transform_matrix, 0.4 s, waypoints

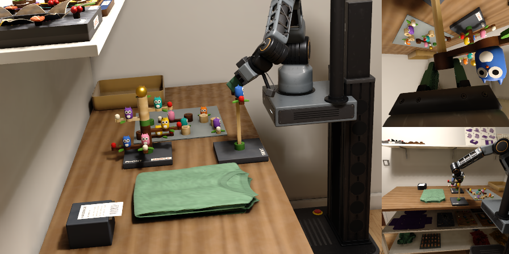R 341 369 1075, 63 -42 -66, 55 83 -1, 34. Base. Camera 525 2159 1594, -1 -94 -34, -100 4 -8
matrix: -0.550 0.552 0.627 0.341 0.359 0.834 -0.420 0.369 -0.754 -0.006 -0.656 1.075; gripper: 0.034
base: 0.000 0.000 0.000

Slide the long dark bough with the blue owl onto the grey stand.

matrix: -0.551 0.552 0.627 0.341 0.359 0.834 -0.419 0.369 -0.754 -0.005 -0.657 0.952; gripper: 0.025
